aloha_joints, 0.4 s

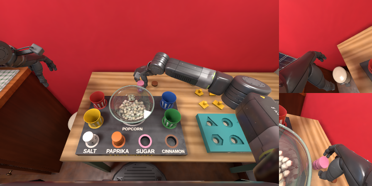R joints 71 24 -81 86 56 -56 29, 543 -9 966, 0 0 -100, 80 60 0, 53, tips 15 13 124, 24 81 125, 6 80 125, -10 41 66, -21 39 59. L joints 32 58 -6 114 51 -96 31, 451 400 1109, 0 0 -100, -99 -17 0, 86, tips 15 3 125, 24 -98 125, 6 -97 125, -10 -40 66, -21 -39 59. Torso joints 387. Base. Head 0 52. Camera 68 2 1472, 62 0 -79, 0 -100 0
[0.560, 1.008, -0.102, 1.986, 0.890, -1.675, 0.533, 0.89, 0.015, 0.003, 0.125, 0.024, -0.098, 0.125, 0.006, -0.097, 0.125, -0.010, -0.040, 0.066, -0.021, -0.039, 0.059, 1.240, 0.416, -1.417, 1.493, 0.975, -0.981, 0.504, 0.55, 0.015, 0.013, 0.124, 0.024, 0.081, 0.125, 0.006, 0.080, 0.125, -0.010, 0.041, 0.066, -0.021, 0.039, 0.059, 0.387, 0.000, 0.000, 0.000, 0.000, 0.901]

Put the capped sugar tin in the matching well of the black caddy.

[0.559, 1.008, -0.102, 1.985, 0.890, -1.675, 0.533, 0.89, 0.014, 0.003, 0.124, 0.024, -0.097, 0.125, 0.006, -0.097, 0.125, -0.010, -0.040, 0.066, -0.021, -0.039, 0.059, 1.239, 0.414, -1.417, 1.490, 0.974, -0.980, 0.503, 0.46, 0.015, 0.018, 0.124, 0.024, 0.076, 0.125, 0.006, 0.075, 0.125, -0.010, 0.041, 0.065, -0.021, 0.039, 0.060, 0.387, 0.000, 0.000, 0.000, 0.000, 0.900]
